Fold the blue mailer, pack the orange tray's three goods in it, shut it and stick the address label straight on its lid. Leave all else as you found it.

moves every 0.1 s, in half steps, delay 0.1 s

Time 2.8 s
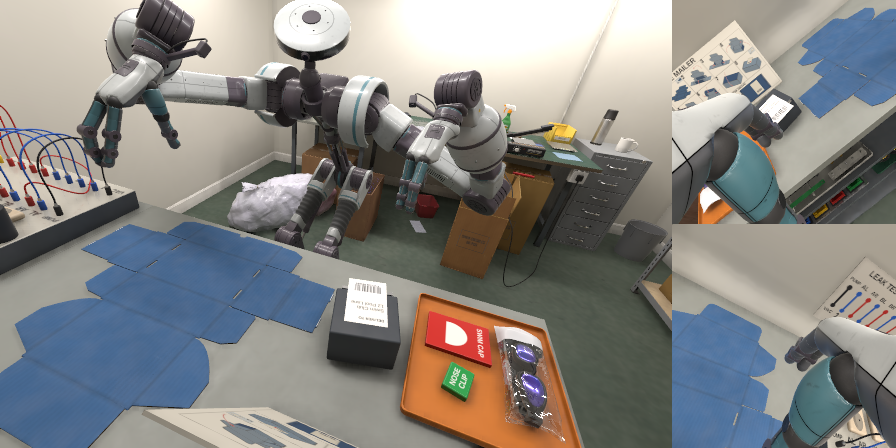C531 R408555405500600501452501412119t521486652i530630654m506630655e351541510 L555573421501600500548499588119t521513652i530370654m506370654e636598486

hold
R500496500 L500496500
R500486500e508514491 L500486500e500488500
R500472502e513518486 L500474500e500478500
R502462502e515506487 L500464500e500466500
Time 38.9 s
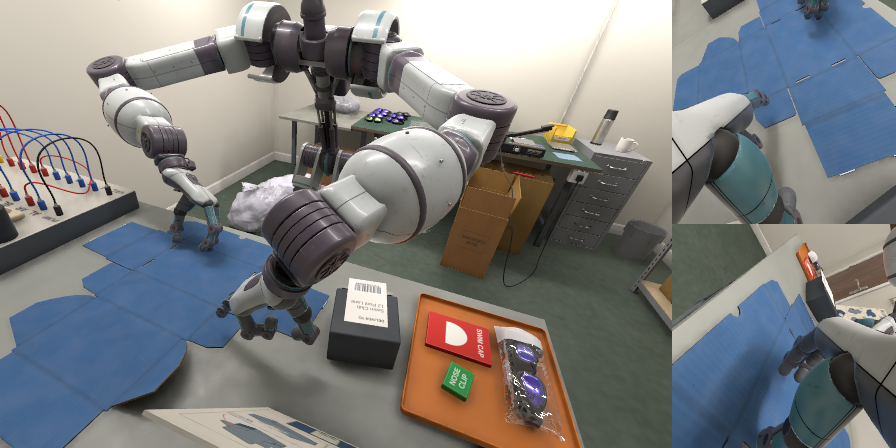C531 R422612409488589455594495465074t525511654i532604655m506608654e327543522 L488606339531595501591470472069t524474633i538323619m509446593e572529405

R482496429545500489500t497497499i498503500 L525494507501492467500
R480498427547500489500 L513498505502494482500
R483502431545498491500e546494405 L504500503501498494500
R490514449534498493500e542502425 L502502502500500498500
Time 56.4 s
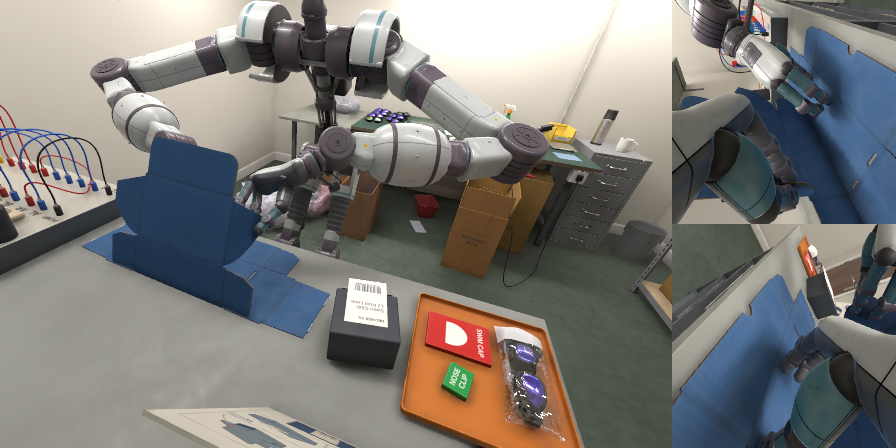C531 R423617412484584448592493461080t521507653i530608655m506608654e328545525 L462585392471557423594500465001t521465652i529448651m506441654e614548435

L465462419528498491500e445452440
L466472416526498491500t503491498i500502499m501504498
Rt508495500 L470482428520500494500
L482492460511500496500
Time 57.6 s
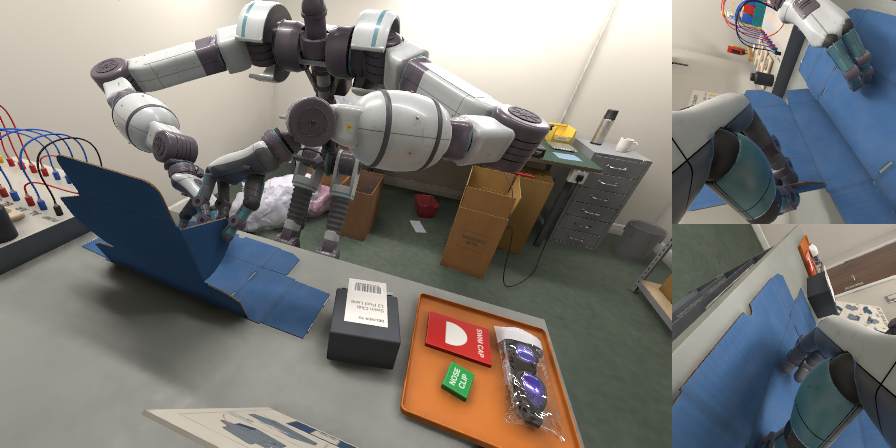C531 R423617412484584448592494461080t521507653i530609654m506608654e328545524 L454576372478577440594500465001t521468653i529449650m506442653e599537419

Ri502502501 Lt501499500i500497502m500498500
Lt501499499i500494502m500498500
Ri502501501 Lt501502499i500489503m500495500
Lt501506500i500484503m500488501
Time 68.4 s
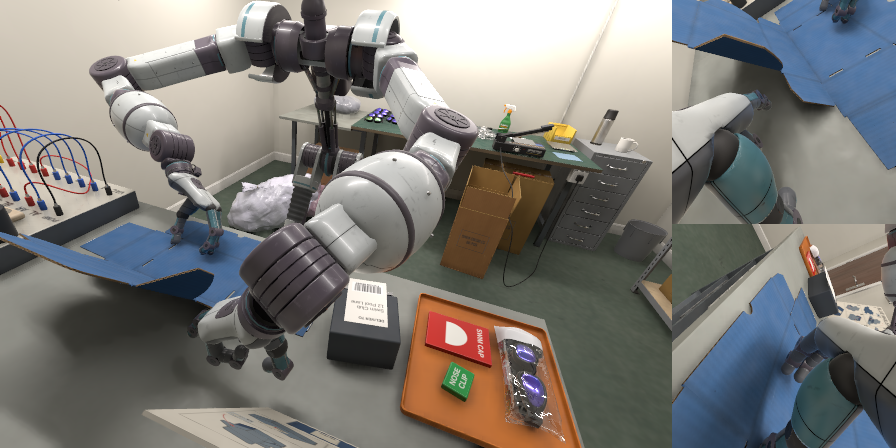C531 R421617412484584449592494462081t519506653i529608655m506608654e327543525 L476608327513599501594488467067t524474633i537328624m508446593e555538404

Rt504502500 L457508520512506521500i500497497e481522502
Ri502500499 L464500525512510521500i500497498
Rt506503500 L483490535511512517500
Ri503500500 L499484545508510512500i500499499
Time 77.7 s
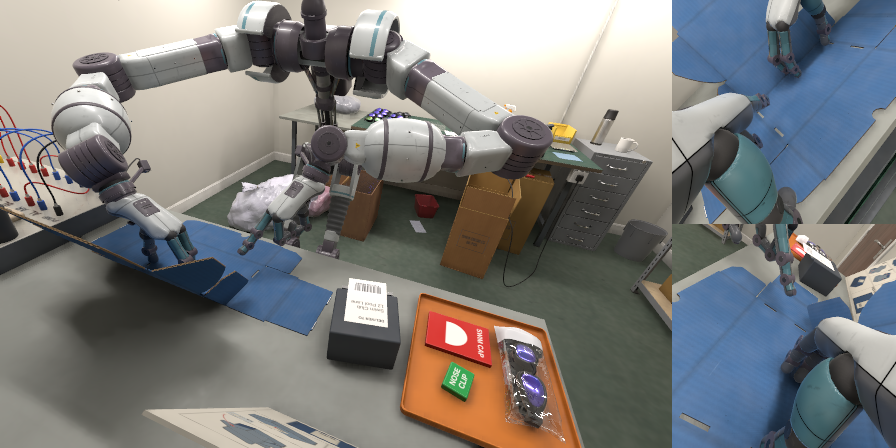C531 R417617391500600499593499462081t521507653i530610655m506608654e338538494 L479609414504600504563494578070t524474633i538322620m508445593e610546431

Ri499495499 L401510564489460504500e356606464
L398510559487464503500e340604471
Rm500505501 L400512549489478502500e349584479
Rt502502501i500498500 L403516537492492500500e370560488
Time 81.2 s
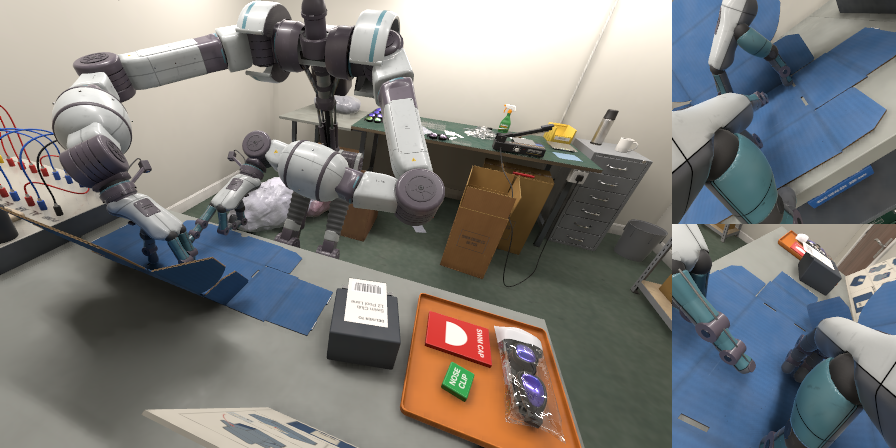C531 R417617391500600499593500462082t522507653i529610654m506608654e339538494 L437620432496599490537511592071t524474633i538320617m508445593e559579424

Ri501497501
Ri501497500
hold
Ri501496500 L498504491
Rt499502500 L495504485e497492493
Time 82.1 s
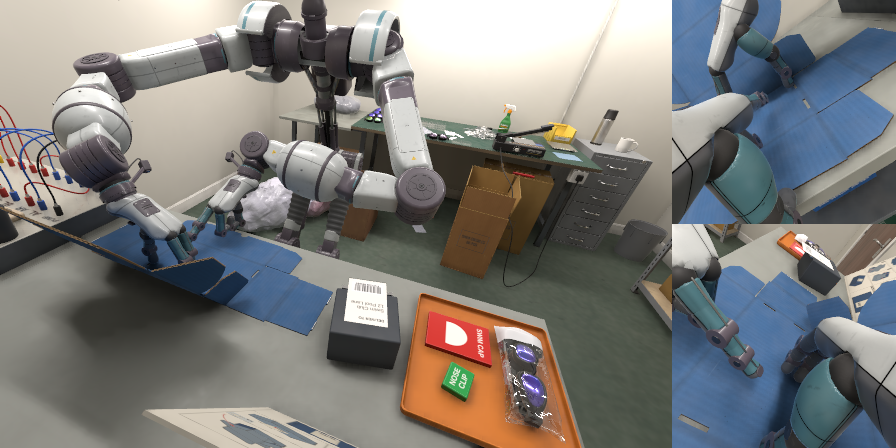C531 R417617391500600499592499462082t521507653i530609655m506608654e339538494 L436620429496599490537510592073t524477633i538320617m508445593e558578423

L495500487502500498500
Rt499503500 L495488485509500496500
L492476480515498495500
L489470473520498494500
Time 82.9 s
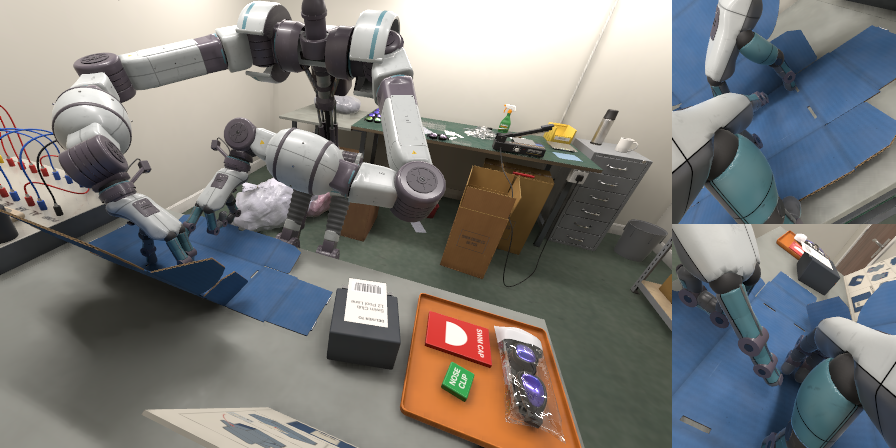C531 R416617391500600498592499461081t519507653i529608654m505609654e339538494 L434613425503600508537491592081t525484636i538320616m508445593e554572418

L488474467516500493500
Rt503504500m502500501 L496476481
Ri501497500 L506480501498500502500
Rm502500501 L518482524491500506500
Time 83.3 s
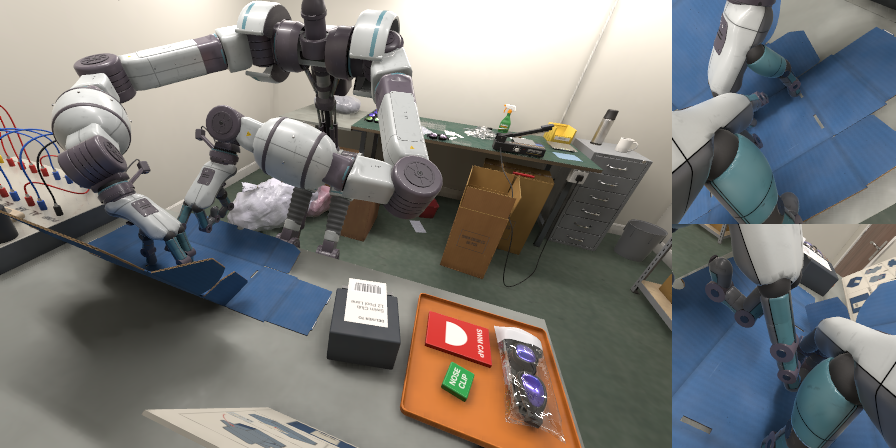C531 R416617391501600498592498461081t520507654i530607655m505609655e338539495 L432607421508598519536479591074t524477634i538320616m508445593e551569416

L534492535482498507500e531502506
R501526506t502505500i500497500 L549510539478494508500e546508514
Rt503505500 L561524529480492506500e561512521
L572534509487490503500e575510523
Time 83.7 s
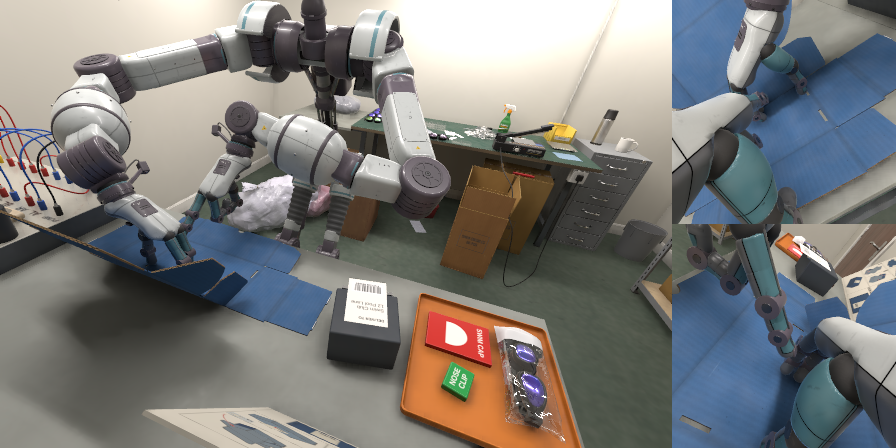C531 R416617391502600498592498462081t521507653i531607655m506609655e338539495 L439605427503600508535492593071t524474633i538320616m508445593e557570417

Rm502500501 L577536491491488502500e583504525
Ri499498500 L580540486493488503500e586500530
L564530487494490501500
L532516492
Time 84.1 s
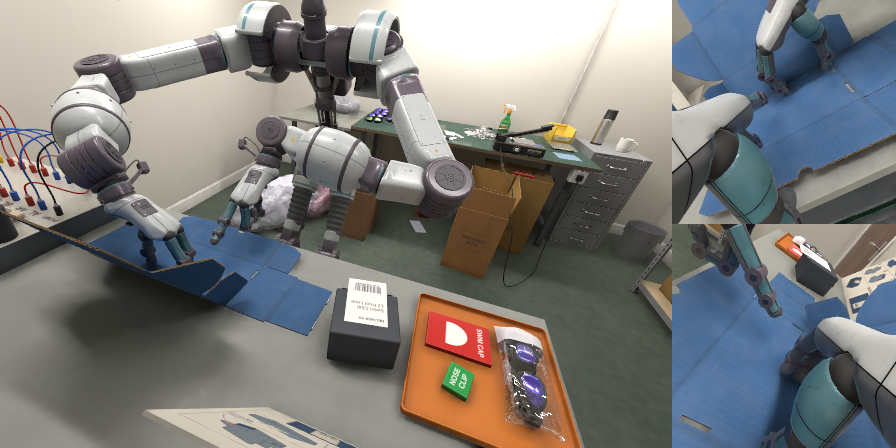C531 R416617391502600498592497462081t521507653i530607655m506609655e338539495 L455612427499600499527501596071t524474633i538320616m508445593e574571423

Rt504506501
hold
hold
Rt504506500 L502520490
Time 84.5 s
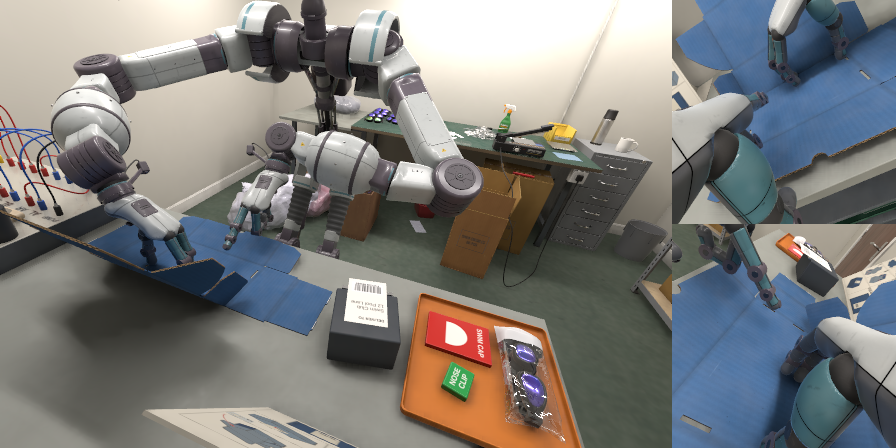C531 R416617391502600498592498462081t521507653i530608655m506609655e338539495 L459614426499600498525502597071t524474633i538320616m508445593e579571425

Rm501499501 L504536482500496500500
Ri499498500 L503536476
L497524473500498500500
Rt504507500 L494514470e499494496
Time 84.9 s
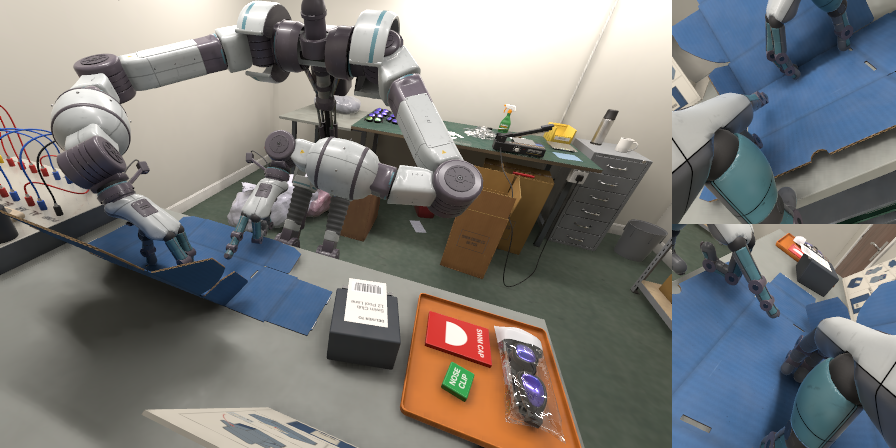C531 R416617391502600498592498462081t521507653i530608655m506609654e338539495 L459619423500600498524502597071t524474633i538320616m508445593e580572426

L490504469e496490491
Ri500499500 L492488470e498488489
Rt505507500 L496474471496500501500e500486490
Rm501498501 L500462471489500504500e504484491
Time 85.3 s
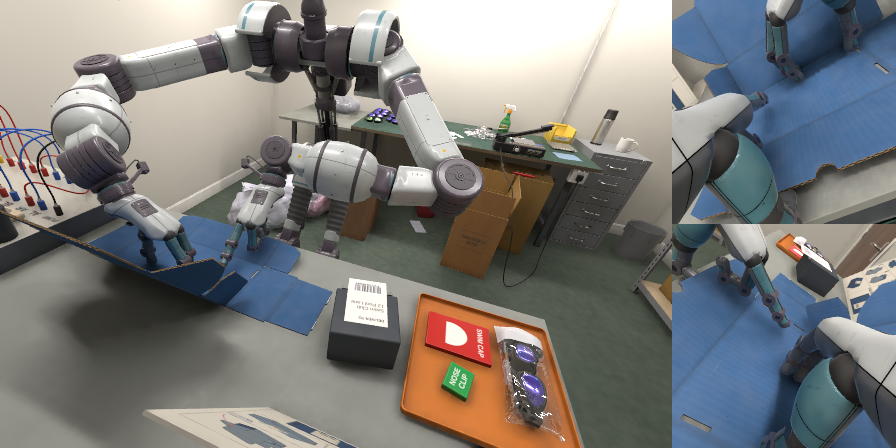C531 R416617391502600498593498462081t521507653i530608654m506609654e338539495 L458619417500600498523502597071t524474633i538320616m508445593e579570425

Rt505507501 L501454474485500505500e506482491
L502452470481500504500e506482491
Rt504508501 L499454465479500504500e504482493
L496462458478500506500e503484495
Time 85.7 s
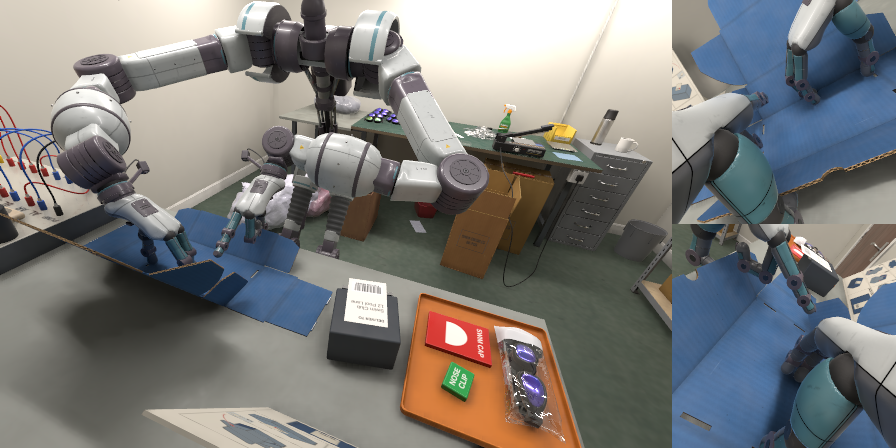C531 R416617391501600498593498462081t522508653i530609654m506609655e338539494 L458609410497599485523515596073t525476634i538320616m508445593e580566422

L495466454478500506500e506484493
Ri500497501m500497500 L494474450476500505500e503488495
Rm500496500 L490480447476500505500e501492496
L487490446474500505500e498498498
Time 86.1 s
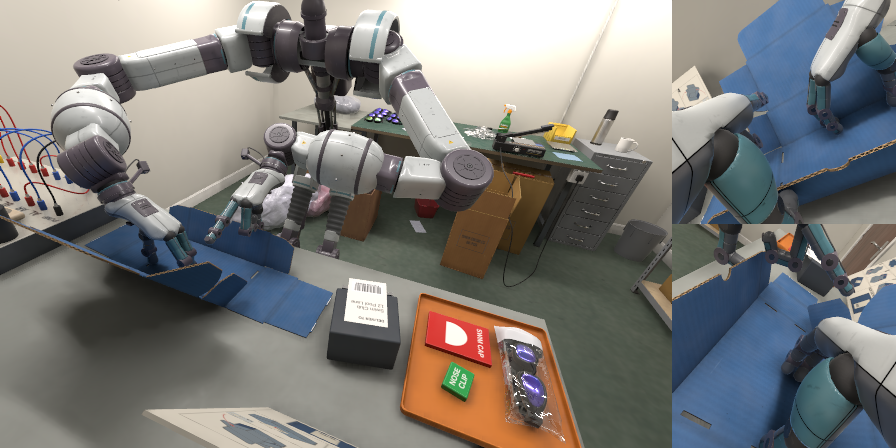C531 R416617391501600498592498462081t522508653i530609654m506610654e338539494 L457602402493595470522530593074t525477634i538320616m508445593e581564421

Rt502506500 L483498445474500507500e496504501
L481508445472500507500e495510503
L483516454474500507500e493512505
Ri501496500m501495500 L495508487493500503500
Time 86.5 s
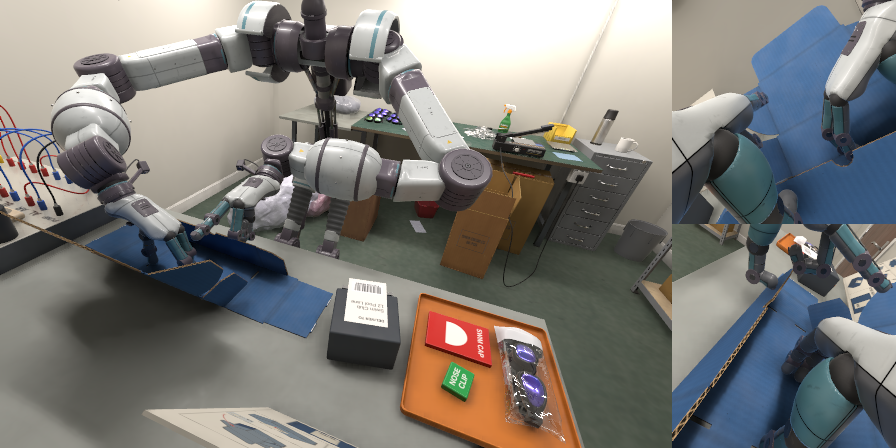C531 R416617391501600498592498462081t522508653i529609655m506609654e339539494 L453600390489588453520548585074t524477634i538320616m508445593e580564421

L508496522515500497500
Rm501495501 L519496549528500493500
L520506561534500493500e508494500
Rt502507500 L517520565537500491500e502498498
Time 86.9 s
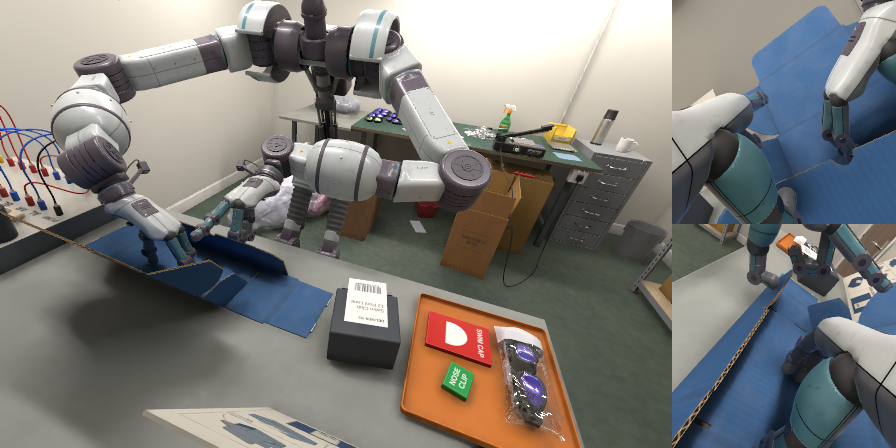C531 R417617391501600498592498462080t522507653i529608654m506608654e339539494 L455601395491591460521541589071t524475633i538320616m508445593e581564422

L515526558532502492500e504502503
L532514541526506493500
Rt501507500 L555494519517514495500
Rm500496501 L575484491511530498500e617458546
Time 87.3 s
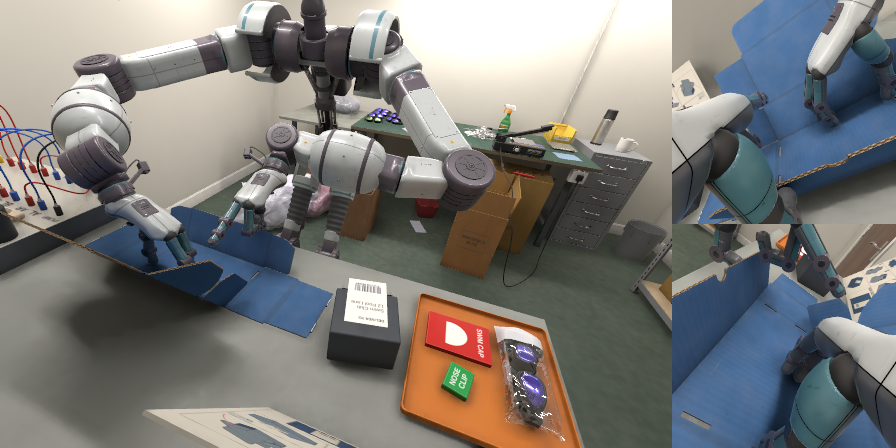C531 R416617391502600498592498462080t522508653i530608655m506608654e338539494 L459604406494597478524523594071t524474633i538320616m508445593e584563423

L586486469505544497500e646456573
Ri501496501 L595486454502550498500i500499499e653442589
L598482451502554500500e644412585
Rm500497501 L597482456504550499500
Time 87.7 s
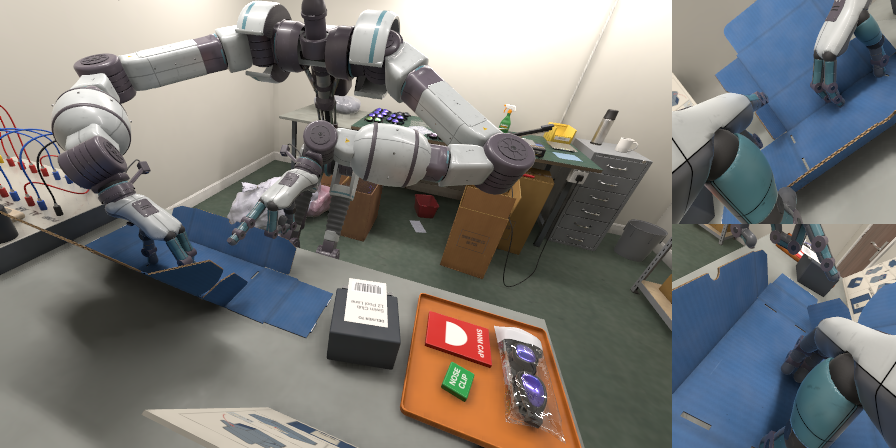C531 R417617391502600498592498462080t522507653i529608655m506608654e338539495 L477601402492598484550518585071t524474633i538320616m508445593e611554435

L595482466507540495500i500501501
L590484480509528487500
Ri502497500 L586488491510520482500i500502502
Rt501507501 L558494498509512486500i500502503
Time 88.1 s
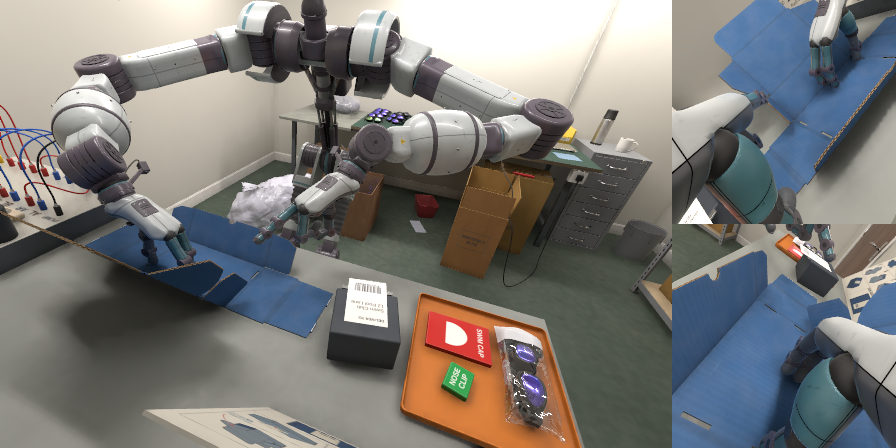C531 R416617391502600498592497462080t522507653i529608655m506608655e338539495 L497597396494599490574511566071t524474633i538320617m508445593e631534447

Rm499497500 L525498499
hold
Rt501507500 Li500499499
R499524504t500504500i500498500m500497500 Li500498497
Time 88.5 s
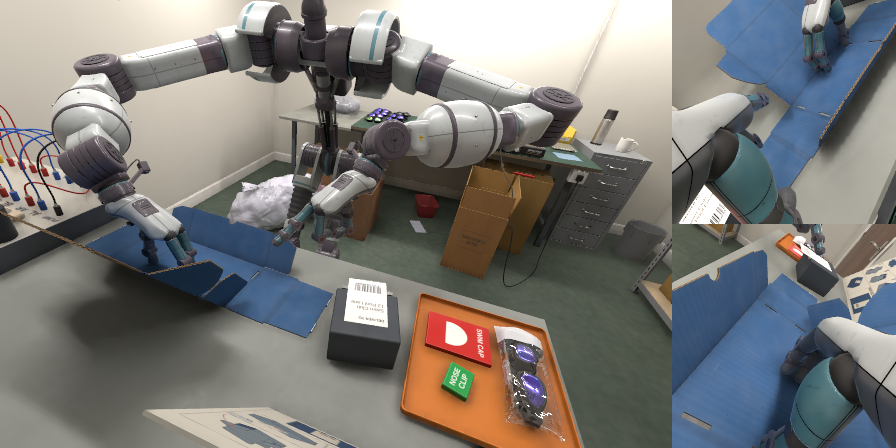C531 R417617391501600498592498462080t522508654i530608655m506608654e338539494 L505596396500600493578504562070t524474633i537322619m508445593e634528450

R497498504t500500499i500496500m500495500
R498464502t500499500i500492500m500492500 Li500498497
R502432500504504503500i500490500m500490500e490458498 L498500498i501497496
R507418506502510498500t500498500i500490500m500489500e485452505 Li501496495
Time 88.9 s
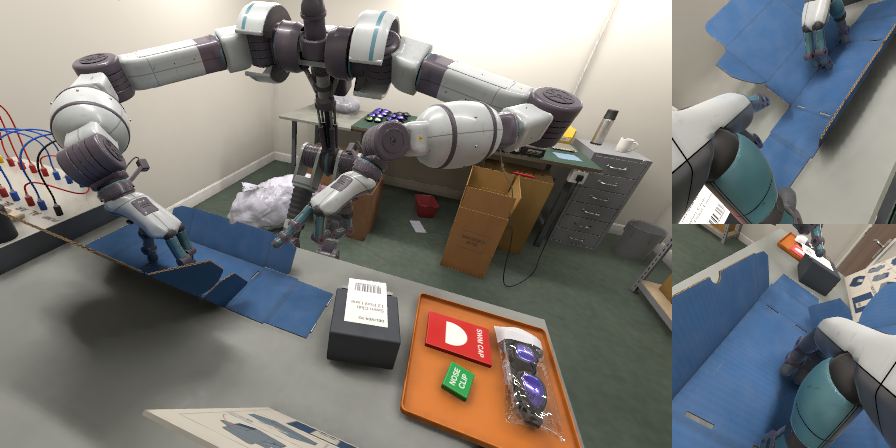C531 R416612391500600500592500462074t521508653i530602655m506602654e337535494 L504597395500600494578504562070t524474633i537322619m508445593e634529450

R511430525506522493500i500489500m500489500
R516442540509536486500i500489500m500489500 Li500499498
R519446549512546482500i500489500m500494500 Li500501501
R521448555512550482500t500512500i500495499m500498499 Li500502502
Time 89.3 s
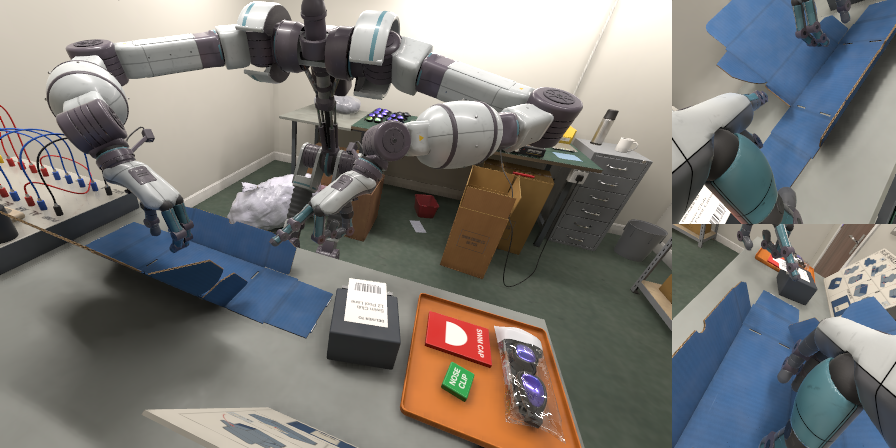C531 R419597397507600504582496443062t521507653i530589655m506588655e331528503 L504596395500600494578504562071t524474633i538319616m508445593e634529450

R523450558510550482500t500502500i500499500m500499500e469468561 Li500503504
R525452558510550480500t500504500i500498500m500496500
R526462554508552483500t500503500e477498561 Li500502502
R528480551505552487500t500508500i500498500e485524554
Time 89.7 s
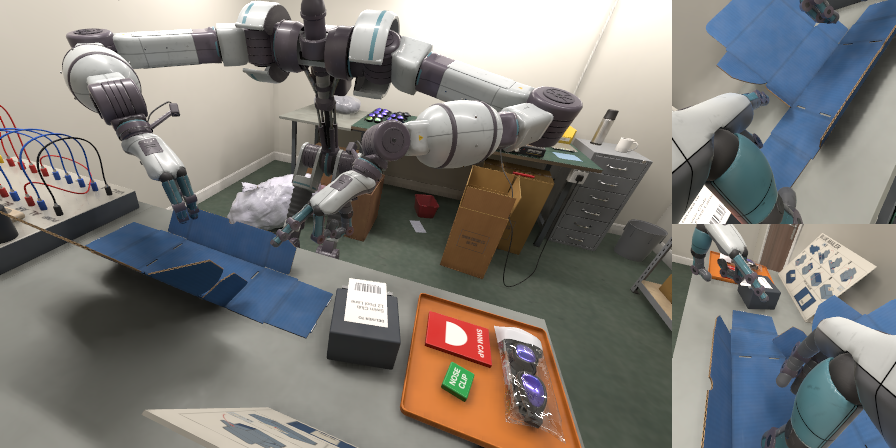C531 R425586409521598505555493417053t521512653i530584655m506585654e325523516 L504596395500600494578504562070t524474633i538322619m508445593e634528450

R534494546500554492500t500510500e496550542
R537504540497554495500t500511500e505566527
R537512536495554497500t500512500
R538514534494556499500t500508500i500499500
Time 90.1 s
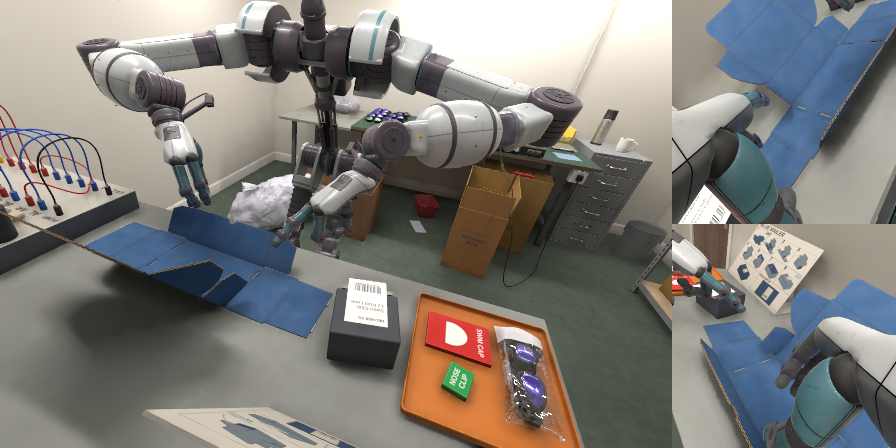C531 R431585417526596497522490403041t521522653i530583655m506583654e325531522 L504596395500600494578504562069t524474633i538323620m508445593e634528450

R538516532494556501500t501512498i500492498m500496499
R539520530494554501500t500501500i499500500m500500501e538572455
R533534519494550501500t500502500i500502500m500501500e545574450
R527550510495542503500i500505501e551578451
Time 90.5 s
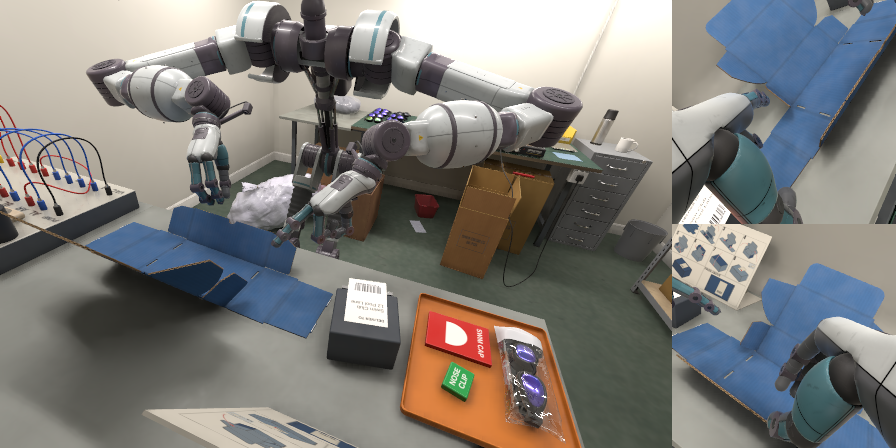C531 R438587423523595481482485403026t522533652i530579654m506581654e330546518 L504596395500600494578504562069t524474633i538323620m508445593e634529450

R516544503497526504500e537554467
R508524500e518526481
R500506498502502502500e508506491
Re503502495
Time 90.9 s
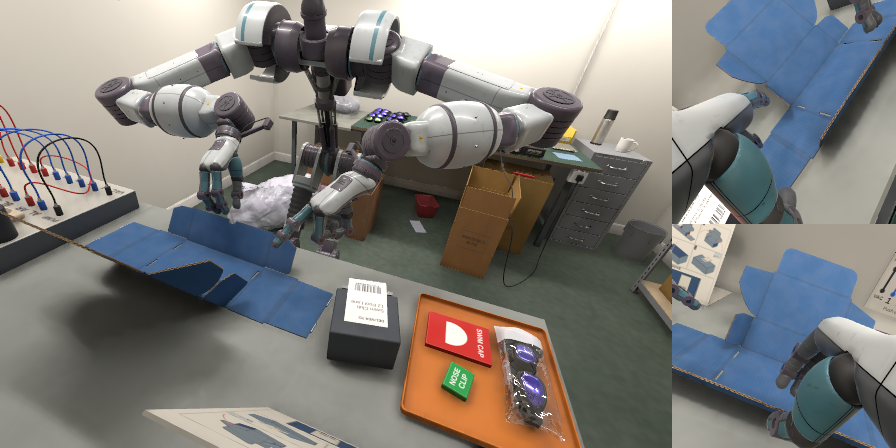C531 R442594424518595474463482409031t522532653i530583655m506584654e337556512 L504597395500600494578504562069t524474633i538323620m508445593e634529450

hold
R500506500
R499520496
R498544491
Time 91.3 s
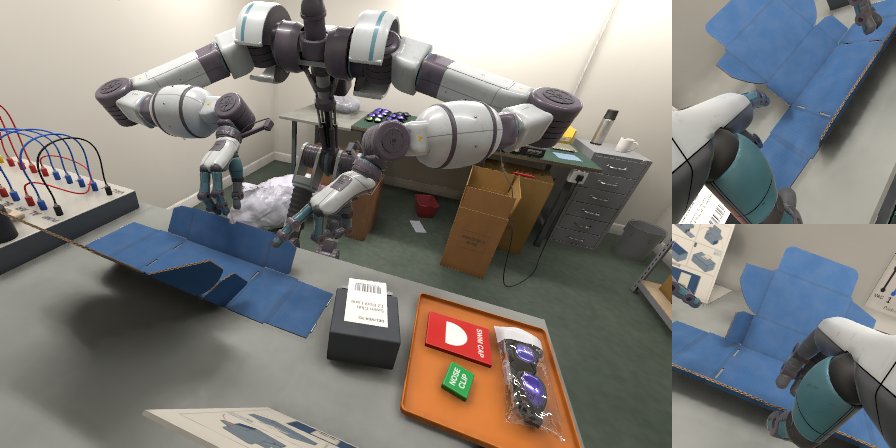C531 R442594424518595475463483409031t522532653i530583655m506584654e337557511 L504596395500600494578504562069t524474633i538323620m508445593e634529450

R496556489e506520511
R495556487e506516511
R496538491
hold
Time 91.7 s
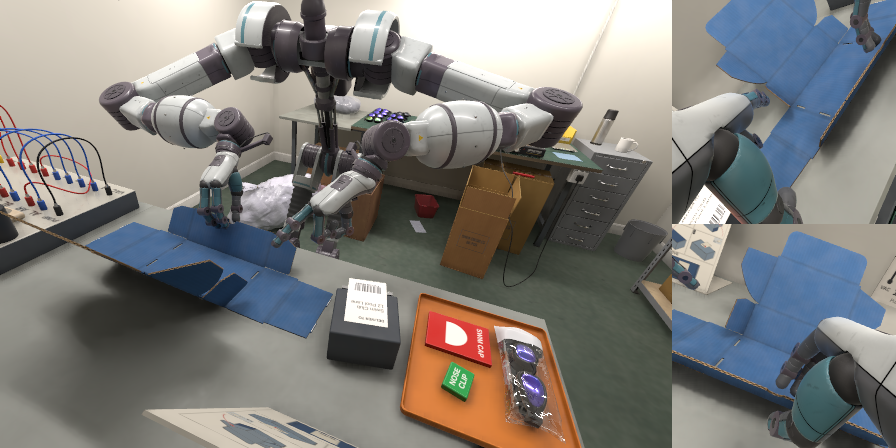C531 R441604422518595475463483409031t522532653i530583655m506584654e338560513 L504596395500600494578504562069t524474633i538323620m508445593e634529450

hold
hold
hold
hold
R499502494t500503500i500497500m500498500
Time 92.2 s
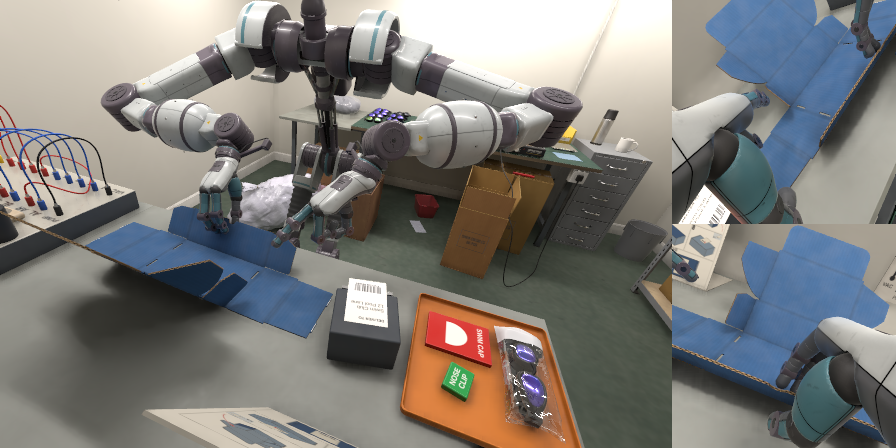C531 R441606422518595475463483409031t522532653i530583655m506584654e338561514 L504597395500600494578504562069t524474633i538323620m508445593e634529450

R496504489502502498500t500505500i500495500m500496500
R495504487504502499500i500495500m500496500
R495504487504500499500t499504500i500495500m500496500
R495504487504500499500t499504500i500495500m500496500
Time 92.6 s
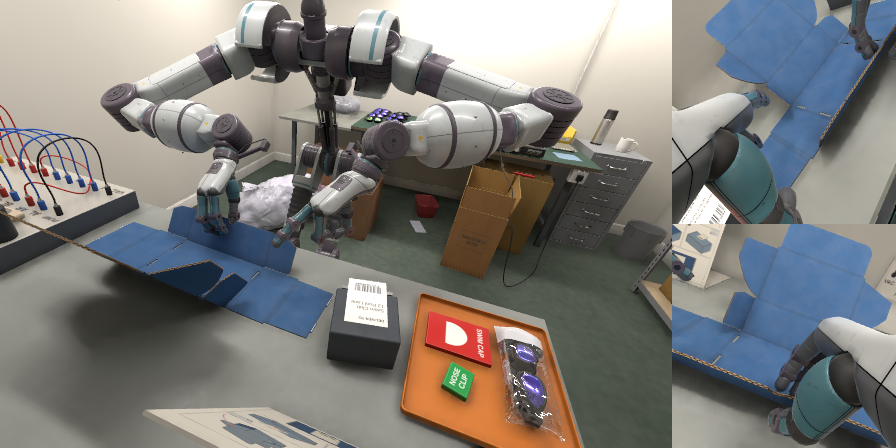C531 R440607419518596477462485409022t522537653i530579655m506580654e339561513 L504597395500600494578504562069t524474633i538323620m508445593e634529450

R495504487504500499500i500495500m500496500
R494506489t500504500i500495500m500496500
R494508489502500498500t500504500i500495500m500496500
R496510491t500504500i500495500m500496500
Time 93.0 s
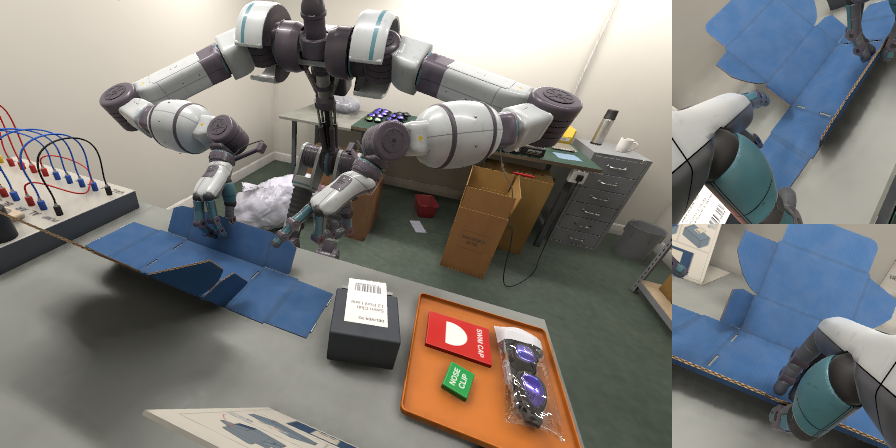C531 R439608417519596479462487408013t521541653i530573655m506575654e339560512 L504597395500600494578504562069t524474633i538323620m508445593e634529450

R498508491502500498500t500504500i500494500m500495500
R497508493t500504500i500494500m500495500
R497506493t500499500m500495500
Rt500499500i500500499m500495500e498494498
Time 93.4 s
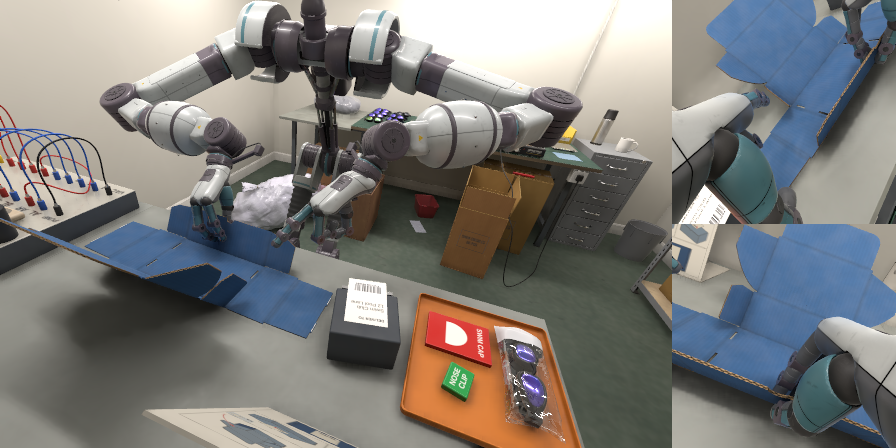C531 R438610415520596480462489408004t521544653i530567655m506570655e339561512 L504597395500600494578504562069t524474633i538323620m508445593e634529450

Rt501506498i500495498m500499499
Rt502519494i499489496m501497498
Rt503529489i499482493m501494496
Rt503530488i499480491m501491496
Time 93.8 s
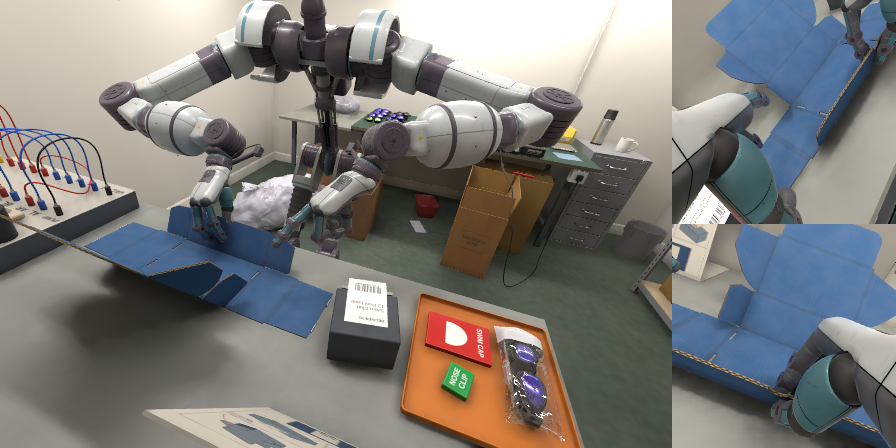C531 R438610415520596480462489408000t522546653i530565655m506568654e339560511 L504597395500600494578504562069t524474633i538323620m508445593e634528450

hold
Ri499479491m500492496
hold
hold
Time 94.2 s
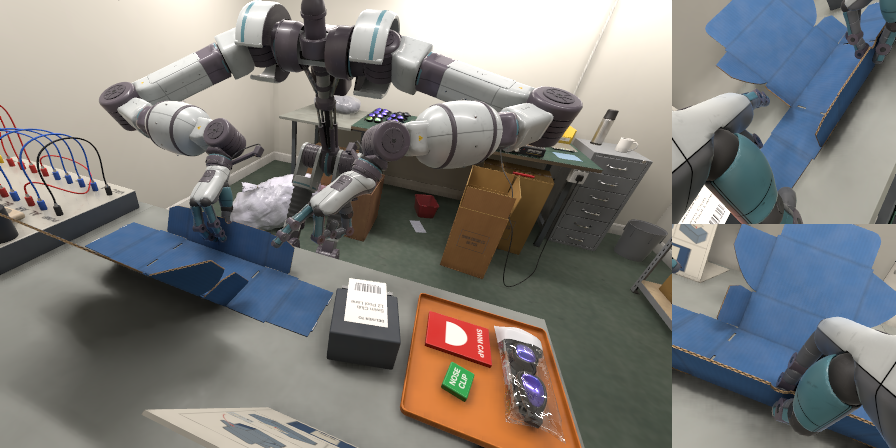C531 R438610415520596480462489408000t522547653i532564655m506567654e339560511 L504597395500600494578504562069t524474633i538323620m508445593e634528450

R502500502
hold
hold
hold
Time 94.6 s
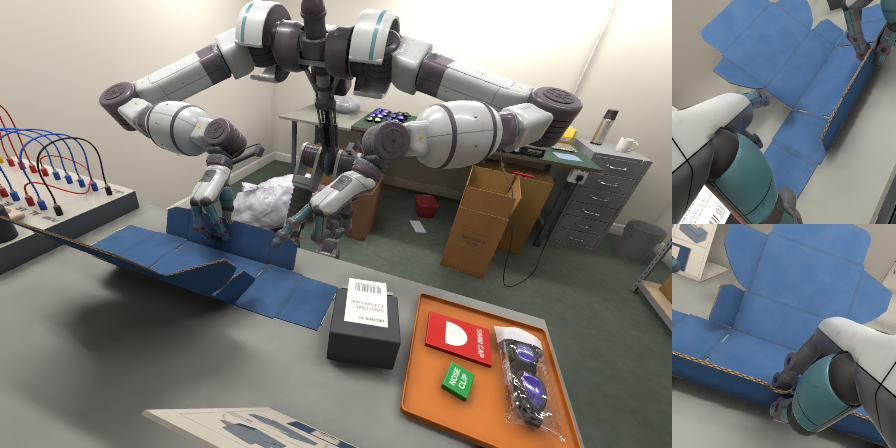C531 R438610415520596480461489408000t523546653i535562655m506567654e339560511 L504597395500600494578504562069t524474633i538323620m508445593e634528450

R500506498 L535498519502512490500
R500510498 L567496540504524478500
R500512498 L577498551505528475500
R500516498 L569512553506528473500
